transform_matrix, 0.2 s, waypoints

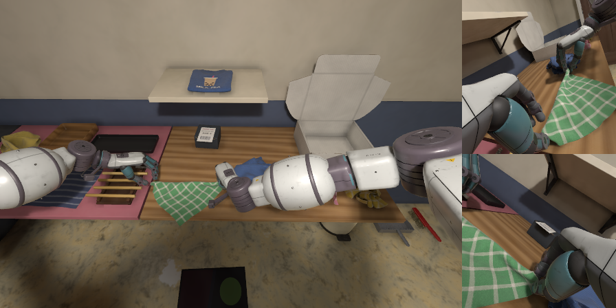R 724 36 817, 37 10 -93, 89 26 38, 0, tips 20 49 154, 30 65 155, 6 61 155. L 725 339 842, 0 -34 -94, -53 80 -29, 22, tips 22 -36 154, 30 -79 154, 6 -80 154. Base. Head 0 43. Camera 164 0 1505, 73 0 -68, 0 -100 0
right matrix: -0.278 0.888 0.365 0.724 0.960 0.260 0.100 0.036 -0.006 0.379 -0.926 0.817; gripper: 0.000; thumb: 0.020 0.049 0.154; index: 0.030 0.065 0.155; middle: 0.006 0.061 0.155
left matrix: -0.845 -0.534 0.001 0.725 -0.503 0.795 -0.338 0.339 0.180 -0.286 -0.941 0.842; gripper: 0.022; thumb: 0.022 -0.036 0.154; index: 0.030 -0.079 0.154; middle: 0.006 -0.080 0.154
base: 0.000 0.000 0.000
head: -0.001 0.752

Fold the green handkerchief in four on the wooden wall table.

right matrix: -0.275 0.892 0.359 0.724 0.962 0.259 0.093 0.036 -0.010 0.371 -0.929 0.817; gripper: 0.001; thumb: 0.023 0.067 0.148; index: 0.029 0.053 0.151; middle: 0.006 0.056 0.152
left matrix: -0.845 -0.534 0.000 0.725 -0.503 0.796 -0.338 0.338 0.181 -0.286 -0.941 0.844; gripper: 0.023; thumb: 0.021 -0.037 0.153; index: 0.031 -0.078 0.156; middle: 0.006 -0.080 0.155
head: -0.003 0.752
